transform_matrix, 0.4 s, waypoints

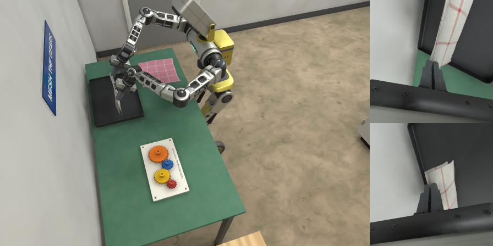R 618 -79 171, 60 -3 -80, -80 3 -60, 2. L 626 130 170, 60 -3 -80, -80 4 -60, 2. Base. Camera 596 1198 1259, -20 -56 -80, -94 34 0
right matrix: -0.041 -0.799 0.599 0.618 -0.999 0.030 -0.028 -0.079 0.005 -0.600 -0.800 0.171; gripper: 0.002
left matrix: -0.045 -0.802 0.595 0.626 -0.999 0.035 -0.027 0.130 0.001 -0.596 -0.803 0.170; gripper: 0.002
base: 0.000 0.000 0.000

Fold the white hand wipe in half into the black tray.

right matrix: -0.048 -0.666 0.744 0.700 -0.999 0.031 -0.036 -0.115 0.000 -0.745 -0.667 0.170; gripper: 0.001
left matrix: -0.045 -0.664 0.746 0.709 -0.999 0.031 -0.034 0.095 -0.001 -0.747 -0.665 0.169; gripper: 0.000
